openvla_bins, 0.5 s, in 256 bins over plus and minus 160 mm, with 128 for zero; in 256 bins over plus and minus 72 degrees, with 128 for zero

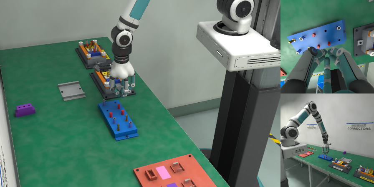R -78 -4 1456, -3 84 54, 73 -35 59, 13, tips 0 -15 146, 14 -4 147, 8 12 147, -9 12 147, -14 -5 147. Base. Camera 884, 3 -85 -53

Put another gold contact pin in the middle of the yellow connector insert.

146 174 91 128 123 125 22 128 128 128 128 128 128 128 128 128 128 128 128 128 128 128 128 128 128
